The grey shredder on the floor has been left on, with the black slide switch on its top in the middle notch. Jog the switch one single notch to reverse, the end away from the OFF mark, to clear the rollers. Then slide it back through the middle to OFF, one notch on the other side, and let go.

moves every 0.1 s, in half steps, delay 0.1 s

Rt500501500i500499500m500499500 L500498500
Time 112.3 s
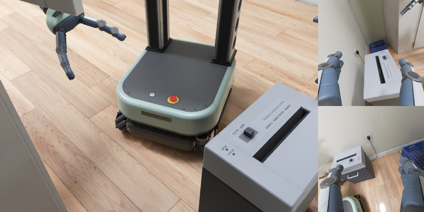C543 R454596400561551440422527444126t500425646i512574647m488574647e427559459 L609592423433530433441534574126t500575645i512426647m488426647e628567474

R504500500t500512500i500488500m500488500
R515504501501500503500
R534508500502498505500t500510499i500490499m500490499
R556516500505496510500t500507499i500490499m500490499
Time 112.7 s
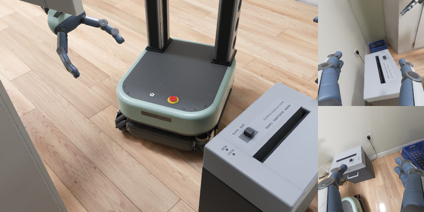C543 R455596400561552440422527444110t500436646i512562647m488562647e427559459 L609592423432530433441534574126t500575645i512426647m488426647e629567474

R581524501505496515500t500506500i500489500m500489500
R600530501506494517500t500506500i500488500m500488500
R617536502507494520500t500506500i500488500m500488500
R626538501509492523500t500507500i500488500m500488500
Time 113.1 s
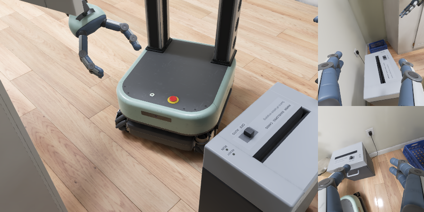C543 R469600401558558443421522442089t500444646i512550647m488550647e438559459 L609592423432530433441534574126t500575645i512426647m488426647e629567474

R632542501508492524500t500508500i500488500m500488500
R635544500508492524500t500509500i500495500m500495500
R635546500508492524500t500509500i500495500m500495500
R636548498509494523500t500509500
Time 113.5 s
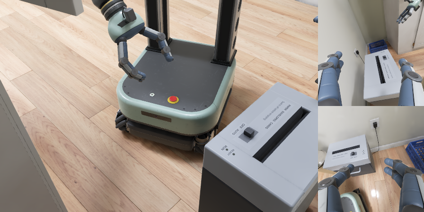C543 R490608401552568449422514440069t500453646i512539647m488539647e457560457 L609592423432530433441534574126t500575645i512426647m488426647e628567474

R634550497509494523500t500509500
R632554496509492523500t500505499i500494499m500494499
R631556494508492524500t500503500i500499500m500499500
R629560491508492524500t500507499i500495499m500495499
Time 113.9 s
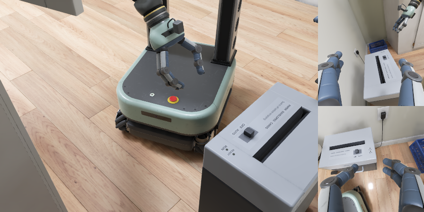C543 R512617401544577454423507437055t500462645i512534646m488534646e478563453 L609592423432530433441534574126t500575645i512426647m488426647e628567474

R626562490508492524500t500501500i500502500m500502500
R620566488509492523500
R610568486509494523500
R598570484507494520500
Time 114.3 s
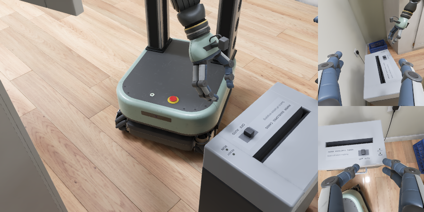C543 R532627399535585460425499434054t500464645i512535646m488535646e500568447 L609593423432530433441534574126t500575645i512426647m488426647e629567474

R579566483506494517500
R560562482505494515500
R540552485505496510500
R523538485503498508500
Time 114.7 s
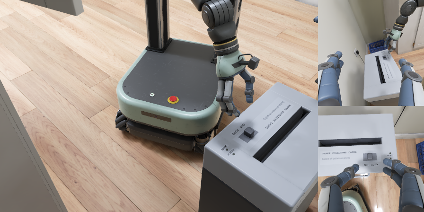C543 R545639396527589464427494432055t500463645i512536646m488536646e517576441 L609593423432530433441534574126t500575645i512426647m488426647e629567474

R512522492
R504510495
hold
hold
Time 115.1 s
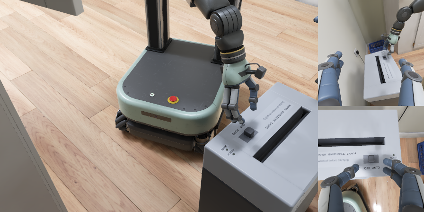C543 R547643395525590465428493431055t500463645i512536646m488536646e521580438 L609593423432530433441534574126t500575645i512426647m488426647e629567474

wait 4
R496496499
hold
hold
hold
R500500500t500501500i500499500m500499500
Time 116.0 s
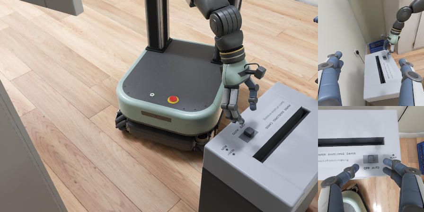C543 R547642395525590465428493431055t500463645i512536646m488536646e521580438 L609593423432530433441534574126t500575645i512426647m488426647e629567474

R501506498t500512500i500488500m500488500
R502514494
R504526489t500504500i500497500m500497500
R506534483t500506498i500495499m500495499
R509540482t500503500i500497500m500497500
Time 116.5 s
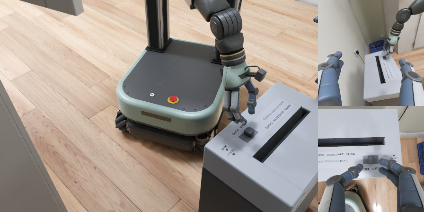C543 R547645394525590465428493431036t500473645i512526646m488526646e522581437 L609593423432530433441534574126t500575645i512426647m488426647e629567474

R509540482499500502500t500508498i500494499m500494499
R508536484t500515495i500489497m500489497
R508532486t500501500i500499500m500499500
R506524489t500505499i500495499m500495499
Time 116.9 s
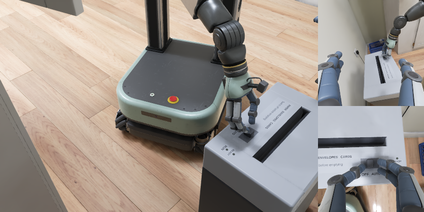C543 R549651391524590465428493431022t500481643i512521645m488521645e524587434 L609593423432530433441534574126t500575645i512426647m488426647e629567474

R503516493t500497503i500500502m500500502
Rt500495503
Rt500495502i500499502m500499502
Ri500497501m500497501
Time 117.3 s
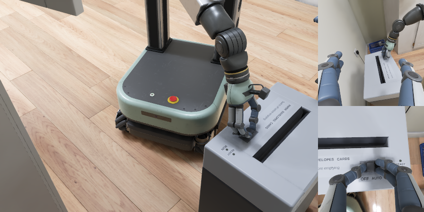C543 R550655390524590465428492431021t500480645i512518646m488518646e525590432 L609593423432530433441534574126t500575645i512426647m488426647e629567474

Rt500503499i500499500m500499500
Rt500513496i500493497m500493497
Rt500521492i500487494m500486494
Rt500518493i500488495m500488495
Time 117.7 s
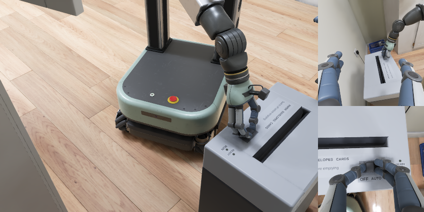C543 R550655390524590465428492431016t500481645i512514645m488514645e525590432 L609593423432530433441534574126t500575645i512426647m488426647e629567474

Rt500517493i500489496
Rt500520491i500487495m500487495
R495498496i500486495
R490498492t500521491m500486495
R487498489
R482498485
R480498484t500520491i500489496m500489496
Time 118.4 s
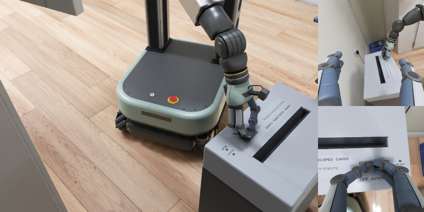C543 R550655389524590465428493431014t500482645i512513645m488512645e524590432 L609592423432530433441534574126t500575645i512426647m488426647e629567474

R482498485
R485498488t500518492i500491496m500491496
R489498489
R490498492t500517493i500491497
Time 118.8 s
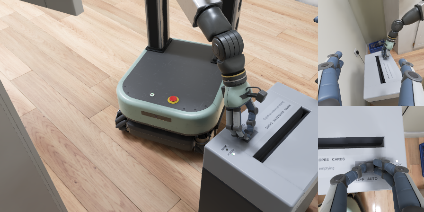C543 R548655388525590465428493431014t500482645i512513645m488512645e523590430 L609593423432530433441534574126t500575645i512426647m488426647e629567474

Ri500492497m500492497
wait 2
R492498493
R490498492
hold
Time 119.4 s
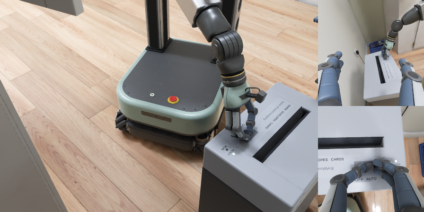C543 R547655387525590465428493431014t500481645i512513645m488512645e523590430 L609593423432530433441534574126t500575645i512426647m488426647e629567474

R488498491
hold
hold
R490498492i500493497m500493497
hold
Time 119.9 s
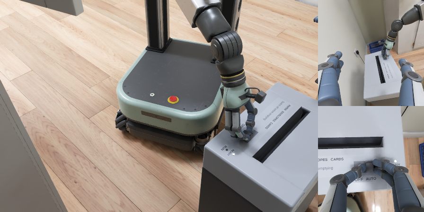C543 R547655387525590465428493431014t500481645i512512645m488512645e522590430 L609593423432530433441534574126t500575645i512426647m488426647e629567474

hold
R495498496
R498498499
R505498504
R509498510t500518492
R515498516
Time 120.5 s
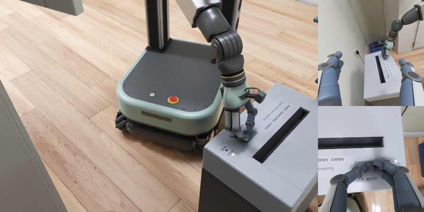C543 R547655387524590465428493431014t500482645i512513645m488513645e522590430 L609593423432530433441534574126t500575645i512426647m488426647e629567474

R522498521
R525498524t500514494i500487496m500487495 L497498501
R527500525i500484494m500483493
R525500524i500483494m500482493
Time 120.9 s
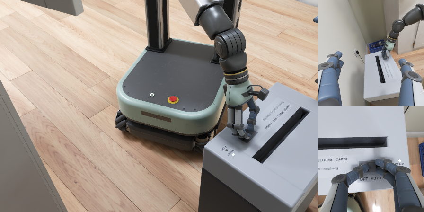C543 R550655390524590464428492431014t500486643i512517646m488517646e524590432 L609593422432530433441534574126t500575645i512426647m488426647e628567474

R522500521 L498498499
R519500518m500483493
R514500514
hold
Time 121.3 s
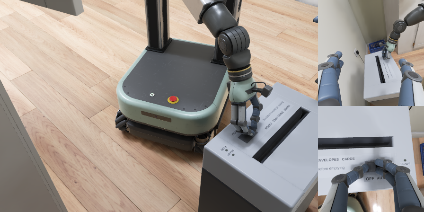C543 R552655392524590464428492431014t500486644i512517646m488517646e527590435 L609593422432530433441534574126t500575645i512426647m488426647e628567474

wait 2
R505500504t500506497i500492497m500491497
R503500503t500499500i500499500m500499500
R502500501t500498500i500502500m500502500
R500498500t500496500i500504500m500504500
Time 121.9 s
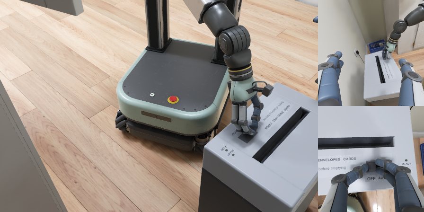C543 R553655393524590464428492431016t500485644i512518646m488518647e527590435 L609593422432530433441534574126t500575645i512426647m488426647e628567474

R498496499t500488501i500510500m500510500
R494490500t500477502i500522500m500522500
R490480505t500479502i500520500m500519500 L499498502
R488468510i500512500m500512500
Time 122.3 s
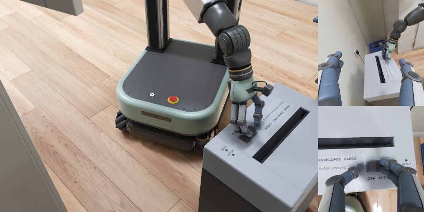C543 R553654393524590465428492431047t500469645i512533647m488533647e527590435 L609593422432530433441534574126t500575645i512426647m488426647e628567474

R485452516t500494500
R483438521
R479428526
R478422530t500499500 L498496499
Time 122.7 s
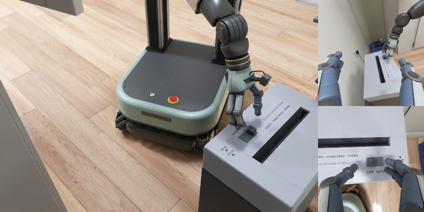C543 R550647395524590465428492431063t500460646i512540647m488540647e525584437 L609593423432530433441534574126t500575645i512426647m488426647e628567475

R478422530
R479428528
R483440523 L498498499
R487456518
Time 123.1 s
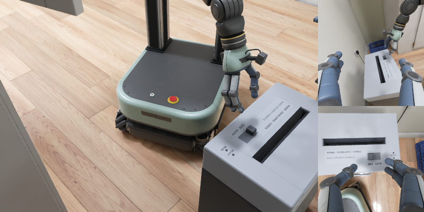C543 R547634400524590465428492431064t500459646i512540647m488540647e521574442 L609592423432530433441534574126t500575645i512426647m488426647e628567474

R492472510
hold
R497494501
hold
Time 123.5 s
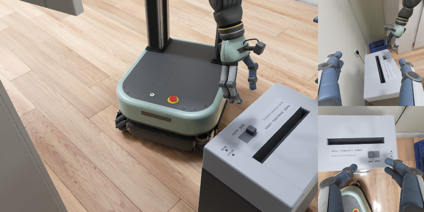C543 R546630402524590465428492431064t500459646i512540647m488540647e520569445 L609593422432530433441534574126t500575645i512426647m488426647e628567474

hold
hold
hold
hold
